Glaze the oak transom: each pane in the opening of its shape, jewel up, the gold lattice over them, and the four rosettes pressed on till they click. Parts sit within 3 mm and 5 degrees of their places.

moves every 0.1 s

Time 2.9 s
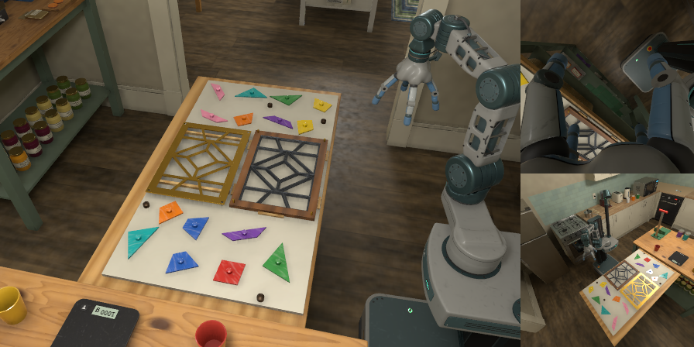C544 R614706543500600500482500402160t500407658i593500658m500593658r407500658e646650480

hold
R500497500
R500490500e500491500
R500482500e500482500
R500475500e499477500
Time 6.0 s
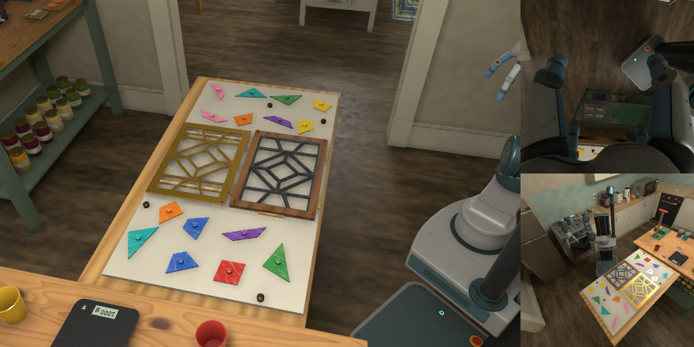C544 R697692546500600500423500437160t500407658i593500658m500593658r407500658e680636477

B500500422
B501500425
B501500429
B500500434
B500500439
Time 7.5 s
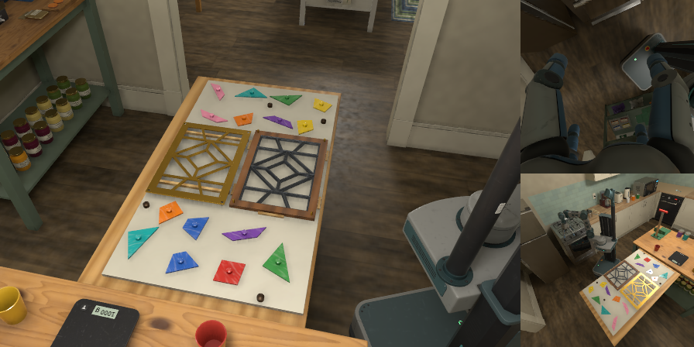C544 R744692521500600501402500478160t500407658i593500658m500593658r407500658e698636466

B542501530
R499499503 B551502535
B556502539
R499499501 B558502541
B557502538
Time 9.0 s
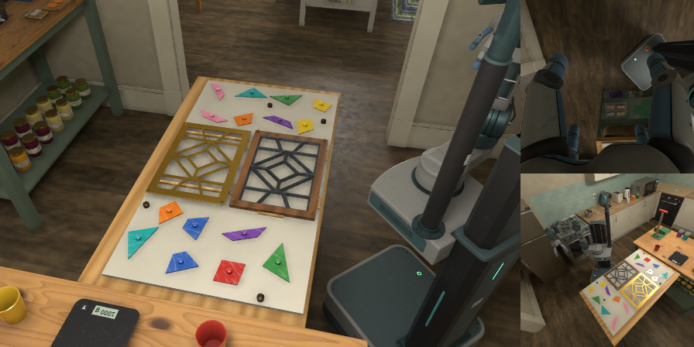C544 R695692590500600500415500447160t500407658i593500658m500593658r407500658e670636523

B509501558
R499500501 B510501564
B511501570
B511501574
R499499500 B512501576
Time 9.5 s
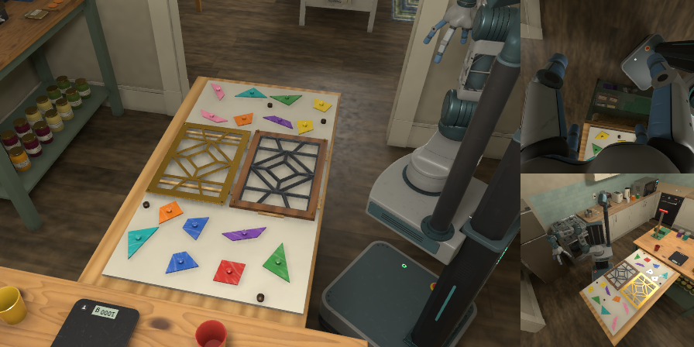C544 R660692605500600500432500427160t500407658i593500658m500593658r407500658e655636533

B512501578
B512501578
B512501577
B511501574
B510501570
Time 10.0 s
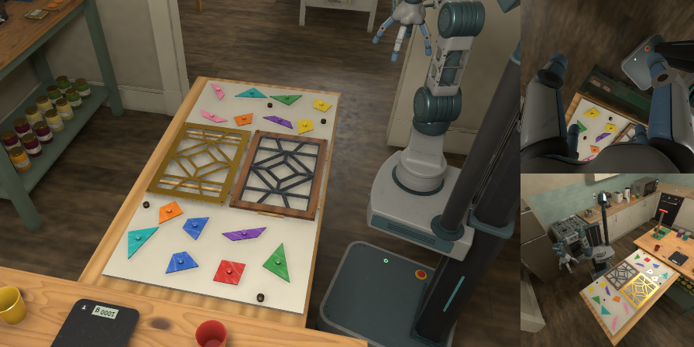C544 R619692609500600500456500410160t500407658i593500658m500593658r407500658e635636540

B510501564
B509501558
B508501550
B506501542
R501501500 B505501532
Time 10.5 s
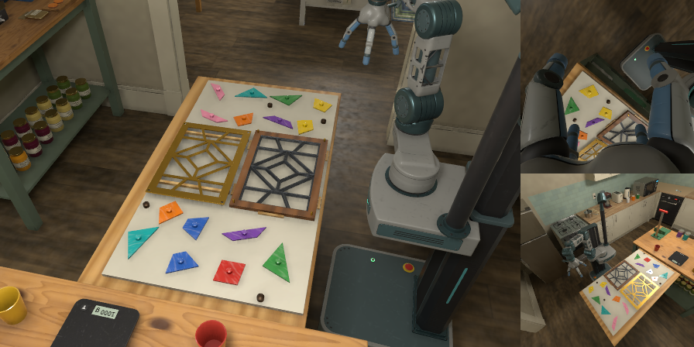C544 R592692606500600500475500403160t500407658i593500658m500593658r407500658e619636541

B504501523
R501500500 B502501512
R502500500 B504501504
R502500500 B514501500
B526501499
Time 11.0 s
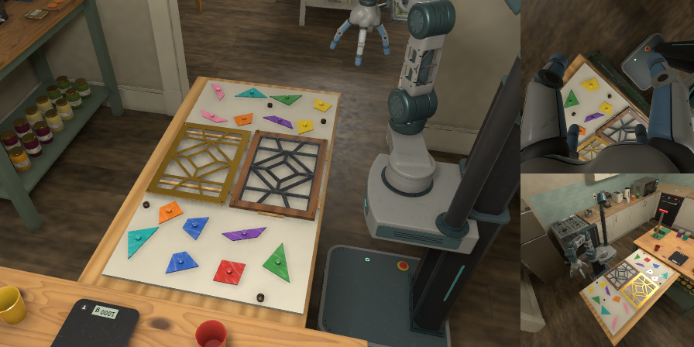C544 R583692605500600500479500402160t500407658i593500658m500593658r407500658e613636541

B531500495
B525500493
B512500495
hold
hold
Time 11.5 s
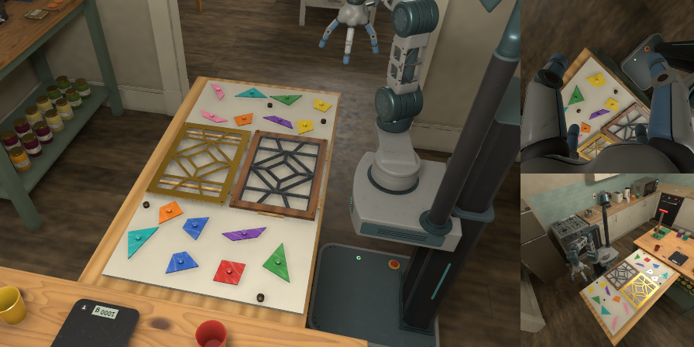C544 R576692608500600500477500403160t500407658i593500658m500593658r407500658e604636543

hold
hold
hold
hold
hold
